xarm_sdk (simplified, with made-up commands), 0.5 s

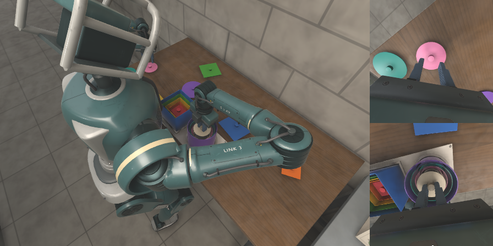R 303 -58 120, 0 1 -100, 16 -99 -1, 17. L 307 525 59, 0 0 -100, 81 -59 0, 37. Base. Camera 30 -425 811, 26 50 -83, 87 -49 -2
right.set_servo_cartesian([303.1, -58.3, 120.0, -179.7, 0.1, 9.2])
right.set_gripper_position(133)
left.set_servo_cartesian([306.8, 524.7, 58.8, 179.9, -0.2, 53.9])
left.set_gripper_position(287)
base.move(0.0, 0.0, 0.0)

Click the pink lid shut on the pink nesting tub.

right.set_servo_cartesian([302.9, -58.4, 104.0, -179.7, 0.2, 9.2])
right.set_gripper_position(95)
left.set_servo_cartesian([306.7, 524.6, 36.4, 180.0, -0.3, 53.9])
base.move(0.0, -0.1, 0.0)
